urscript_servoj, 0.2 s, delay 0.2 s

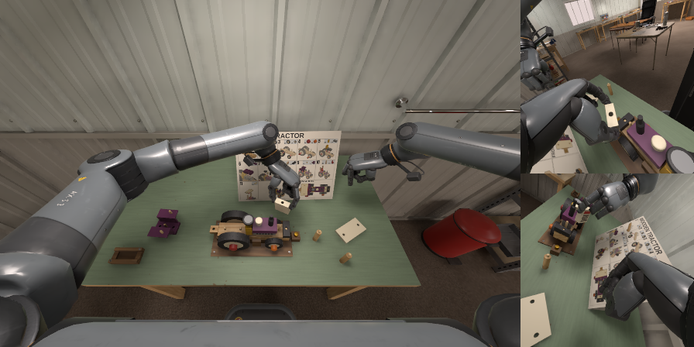R joints 61 90 -78 103 129 -46 -64, 523 -322 1013, 0 0 -100, 34 94 0, 0, tips 24 44 81, 23 47 124, 6 44 75, -13 40 67. L joints 67 30 -68 87 115 -73 -43, 439 -74 1015, -37 7 -93, 32 94 -5, 26, tips 17 -18 123, 26 -75 125, 6 -45 63, -14 -43 57. Torso joints 777. Base. Head 0 50. Camera 127 0 1527, 64 0 -77, 0 -100 0
servoj([1.0702, 1.5643, -1.3582, 1.7955, 2.2583, -0.8001, -1.1126]) # right
rq_move(255) # right
set_thumb([0.024, 0.044, 0.081]) # right
set_index([0.023, 0.047, 0.124]) # right
set_middle([0.006, 0.044, 0.075]) # right
set_ring([-0.013, 0.040, 0.067]) # right
servoj([1.1613, 0.5301, -1.1795, 1.5153, 2.0129, -1.2718, -0.7450]) # left
rq_move(186) # left
set_thumb([0.017, -0.018, 0.123]) # left
set_index([0.026, -0.075, 0.125]) # left
set_middle([0.006, -0.045, 0.063]) # left
set_ring([-0.014, -0.043, 0.057]) # left
set_torso([0.777])
set_base([0.000, 0.000, 0.0000])
set_head([0.0016, 0.8725])

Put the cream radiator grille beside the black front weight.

servoj([1.0695, 1.5637, -1.3581, 1.7946, 2.2594, -0.8001, -1.1138]) # right
set_thumb([0.024, 0.044, 0.080]) # right
set_index([0.024, 0.047, 0.124]) # right
servoj([1.2304, 0.3820, -1.2142, 1.3527, 2.0409, -1.4894, -0.9582]) # left
rq_move(226) # left
set_thumb([0.020, -0.038, 0.119]) # left
set_index([0.024, -0.056, 0.120]) # left
set_ring([-0.013, -0.042, 0.057]) # left
set_head([0.0016, 0.8736])
